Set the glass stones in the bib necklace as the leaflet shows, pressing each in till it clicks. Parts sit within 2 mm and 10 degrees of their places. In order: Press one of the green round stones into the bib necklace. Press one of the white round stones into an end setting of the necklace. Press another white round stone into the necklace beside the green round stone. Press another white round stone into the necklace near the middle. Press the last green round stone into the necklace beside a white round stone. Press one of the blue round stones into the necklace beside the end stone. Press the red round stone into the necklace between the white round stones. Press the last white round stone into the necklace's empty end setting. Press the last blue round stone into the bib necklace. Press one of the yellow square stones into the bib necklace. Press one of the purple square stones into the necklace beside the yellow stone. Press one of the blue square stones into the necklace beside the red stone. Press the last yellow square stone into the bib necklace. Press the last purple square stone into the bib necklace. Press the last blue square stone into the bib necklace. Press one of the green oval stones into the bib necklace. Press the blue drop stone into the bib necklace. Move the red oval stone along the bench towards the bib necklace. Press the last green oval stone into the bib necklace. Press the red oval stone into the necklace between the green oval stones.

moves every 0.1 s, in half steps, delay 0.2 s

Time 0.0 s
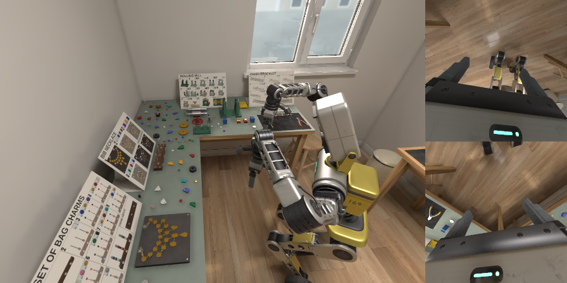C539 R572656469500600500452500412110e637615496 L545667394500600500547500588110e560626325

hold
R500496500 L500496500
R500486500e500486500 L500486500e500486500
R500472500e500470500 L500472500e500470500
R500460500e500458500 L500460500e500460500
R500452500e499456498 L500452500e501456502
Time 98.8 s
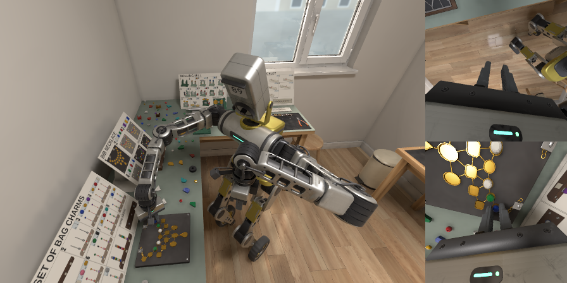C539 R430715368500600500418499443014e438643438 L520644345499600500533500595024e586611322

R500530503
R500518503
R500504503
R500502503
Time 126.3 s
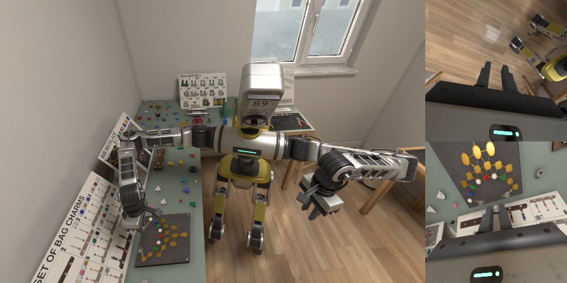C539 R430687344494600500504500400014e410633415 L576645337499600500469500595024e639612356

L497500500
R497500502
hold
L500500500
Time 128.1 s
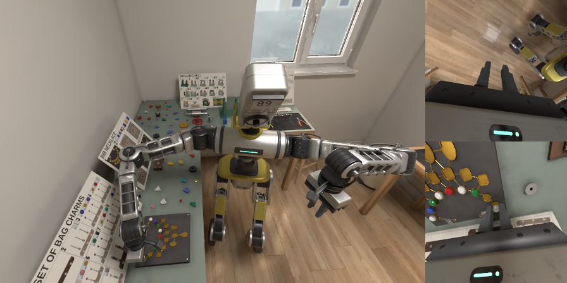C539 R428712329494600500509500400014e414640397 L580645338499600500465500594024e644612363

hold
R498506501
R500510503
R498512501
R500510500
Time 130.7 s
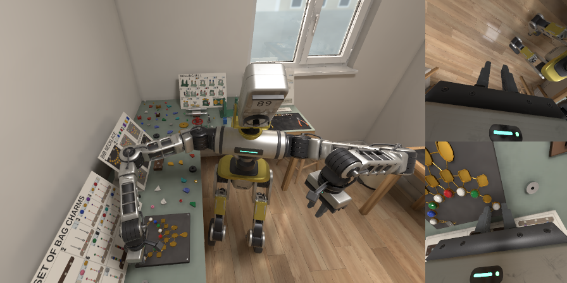C539 R428711330494600500503500400024e414641398 L579645338499600500465500594024e644612363

R501454526500572500500
R504462537503572500500
R504468544504574502500
R504476551504574502500
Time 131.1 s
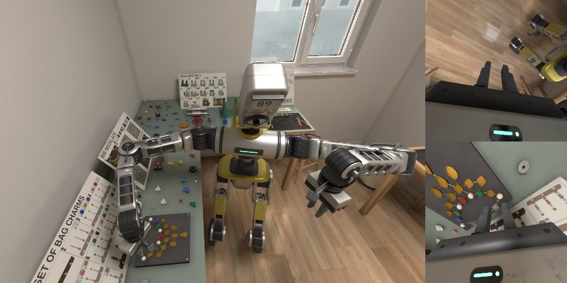C539 R428701334494600502456500410024e413637401 L580645338499600500465500594024e644612363

R504482554504574502500
R505488555504574502500
R505492555506574501500
R506492557506572501500
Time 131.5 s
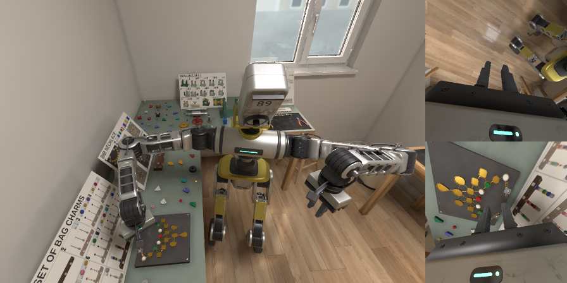C539 R429696344496600508416501445024e411636408 L580645338499600500465500594024e644612363

R508492556507572500500
R508492556506574498500
R505492555506574498500
R502492555506572498500
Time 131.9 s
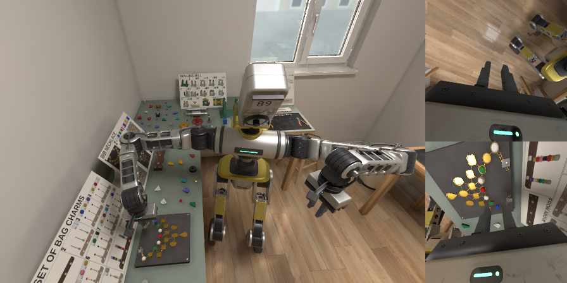C539 R431694356501599513400502496024e409637417 L580645338499600500465500594024e644612363

R501490553506572498500
R497490554505574497500
R493488552502574496500
R488486548502572496500
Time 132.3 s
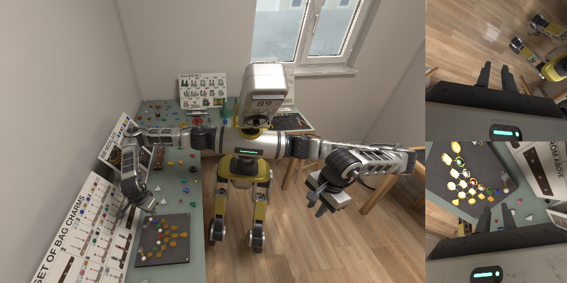C539 R431692368510599513412502547024e408638429 L580645338499600500465500594024e644612363

R483486544504572495500e513516567 Le500500500
R476484542504572495500
R472484540502572496500
R471484538502572496500
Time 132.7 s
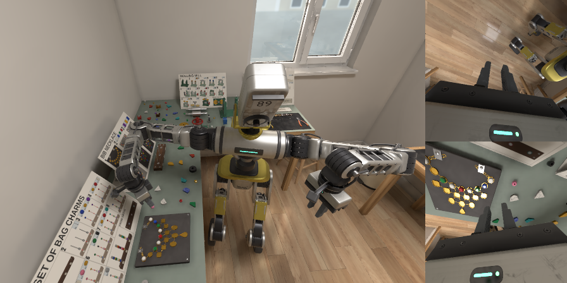C539 R428689378519598507449504586024e410639444 L580645338499600500465500594024e644612363

R471482538499574496500
R471482538499574496500e531518564
R472482540499572496500e534524562
R475482540499572496500
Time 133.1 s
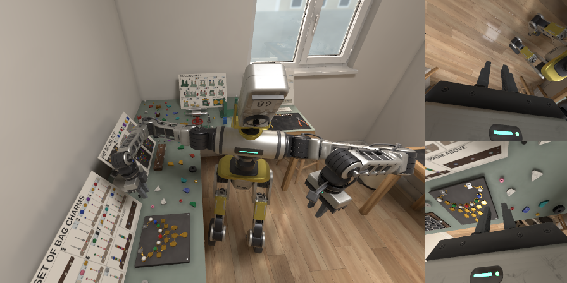C539 R422686386523597496501504600024e415642458 L580645338499600500465500594024e644612363

R475484540498572497500
R473484541498572497500e542514556
R470482541495572496500e544514552
R469482539495572496500e544512547
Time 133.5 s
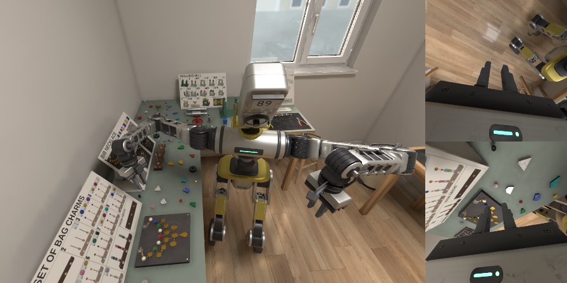C539 R416682395520596482552505586024e423646471 L580645338499600500465500594024e644612363

R467484540496572498500e543508543
R466484542497572500500e542508539
R464484543497572500500e540508533
R465486540494570499500e538506529
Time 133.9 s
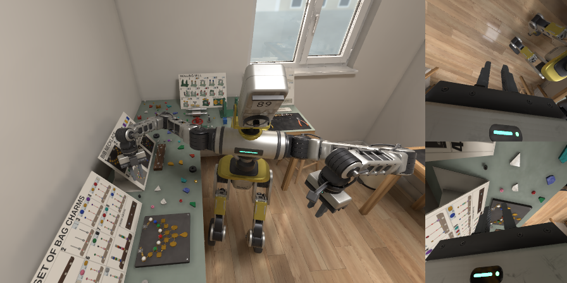C539 R410678404509595471588506547024e432649481 L580645338499600500465500594024e644612363

R467486536496566501500e533502526
R473488531497554500500e526500519
R479490525498540501500e519500513
R486496518498526501500
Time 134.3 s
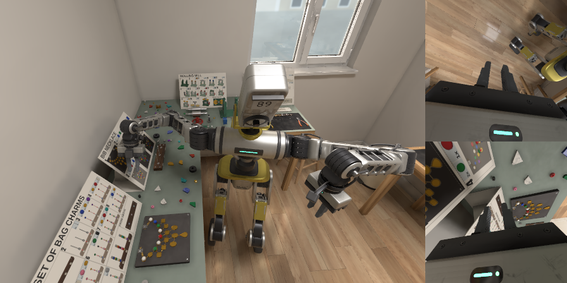C539 R402675412493594467600507499024e440650487 L580645338499600500465500594024e644612363

hold
hold
hold
B497500500
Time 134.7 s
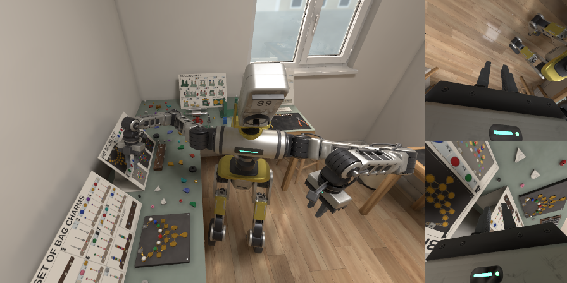C539 R400674415488594467598507483024e443650489 L580645338499600500465500594024e644612363

B487500502
B472500506
B458500509
B447499511
B440499511
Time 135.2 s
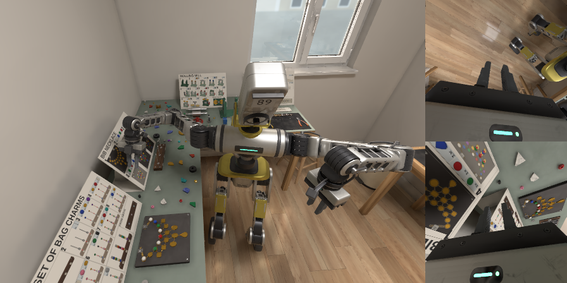C539 R401674418488594468599507484024e443650493 L581645343499600501464499593024e645612369

B438499512
B440500512
B445500511
B455500509
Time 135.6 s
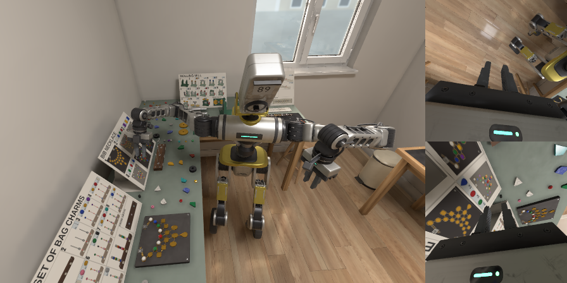C539 R405674438489594467599507488024e444650514 L587645369499600500461500592024e651612396

B467499507
B482499504
B494500498
B501500486
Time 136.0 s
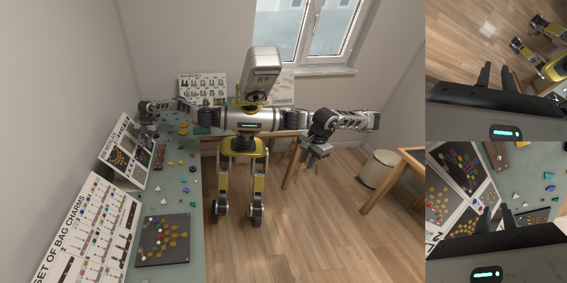C539 R407674455490594466599507490024e445650531 L592644391499600500458500591024e654612419

B502500470
B500500455
R498500504500502500500 L498500501 B499500442
B499500433
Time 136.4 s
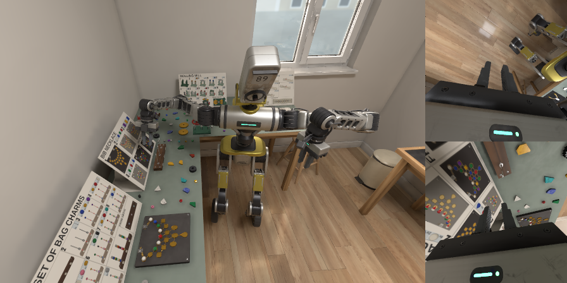C539 R406674461489594467599507487024e447650536 L588645390499600500462500592024e652612416

L497500500 B500500429
B500500430
B500500435
B499500444
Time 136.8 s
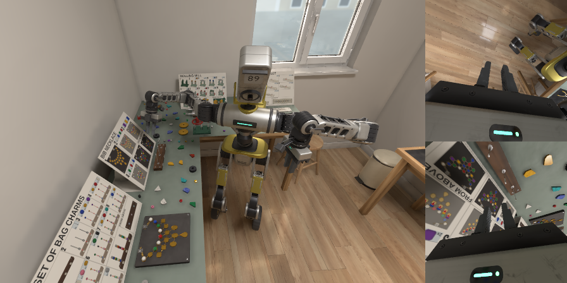C539 R405674488483594470594507468024e459650554 L570645384499600500480500598024e638612398

L502500499 B500500456
B500500472
R500500497 L502500499 B500500488
L503500500
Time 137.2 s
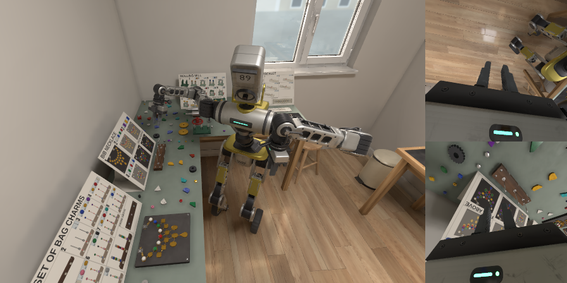C539 R408674512478594473588507452024e473650567 L553645381500600500497500600024e622612383

hold
hold
hold
hold
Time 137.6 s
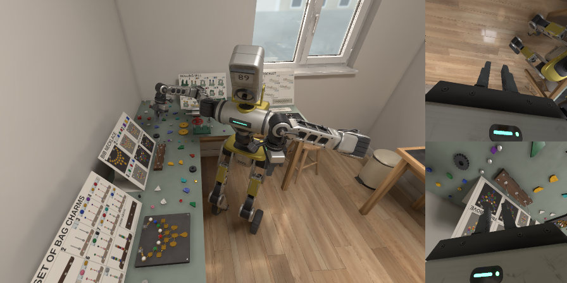C539 R409674514477594474587507450024e475650569 L552645381499600500499500600024e620612382

R487500489
R472500478500496500500
R454500464500482500500
R445502453500468500500e427490476
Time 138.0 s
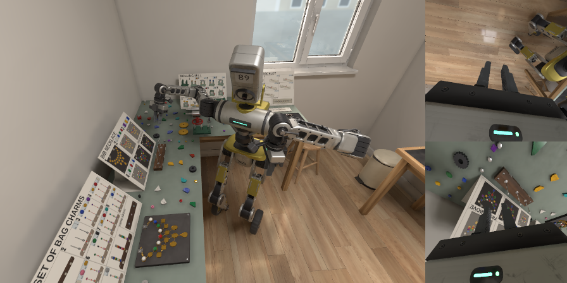C539 R407674513477594474587507451024e473649569 L552645381499600500499500600024e620612382

R440502447500462500500e418492468
R441500449498462501500
R455500461498470501500
R470500475500480500500
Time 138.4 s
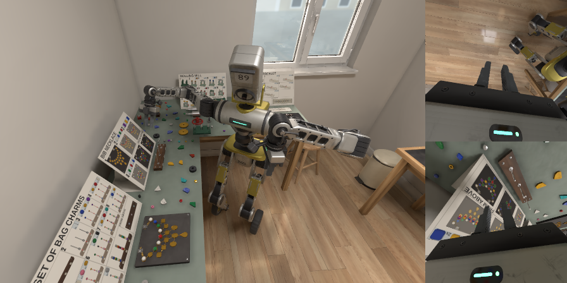C539 R395674503484594469596507471024e459647564 L551645381499600500499500600024e620612382

R485500489500490500500
hold
hold
hold
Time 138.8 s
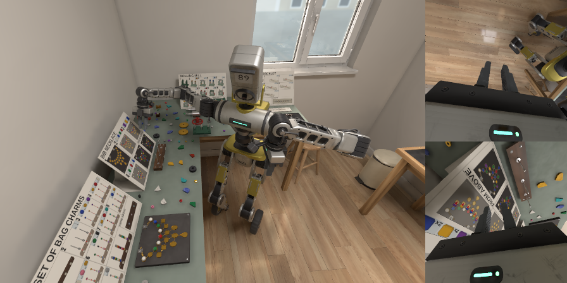C539 R390675498489594467599506484024e450645559 L551645381499600500499500600024e620612382

B500500496
B500500486
B500500477
B500500478
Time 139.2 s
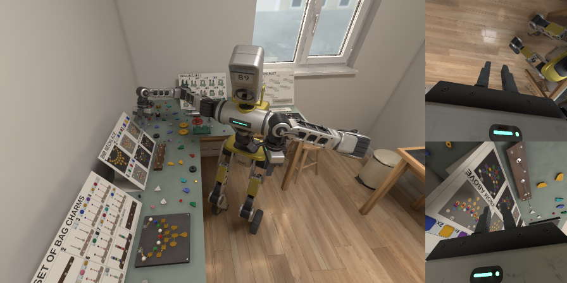C539 R390674499488594467598507483024e450645560 L551645381499600500500500600024e620612381

B501500486
B504500485
B510500471
L497500500 B516499454
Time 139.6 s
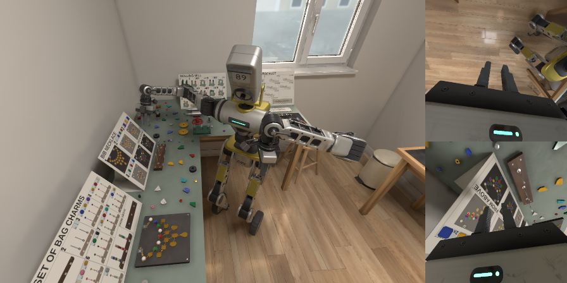C539 R391674508486594468597507478024e455645565 L545645381499600500505500600024e614612377

R498502501 B520499441
R500500503 B522499436
B521499438
L500500500 B518499447
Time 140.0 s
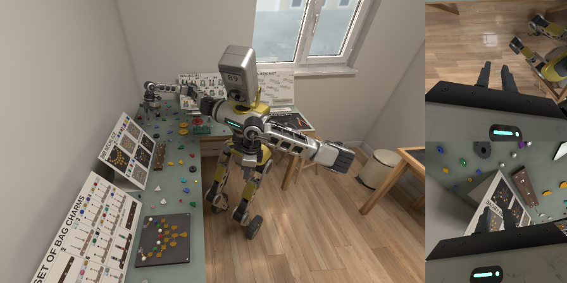C539 R392675524482594470593507464024e462645570 L526645376500600501519500598024e598612365

B513499460
R502500499 B507500478
R500500497 L503500500
L504500499
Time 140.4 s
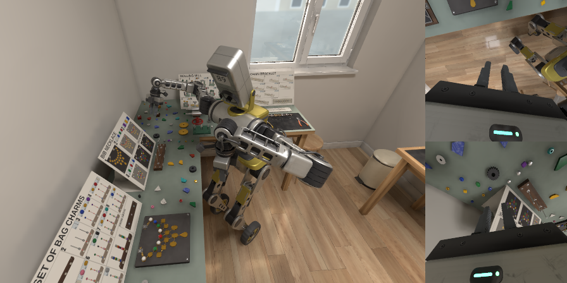C539 R396674540478594473587507451024e473645576 L507645374500600501533499594024e574612352

R499500498
hold
hold
hold
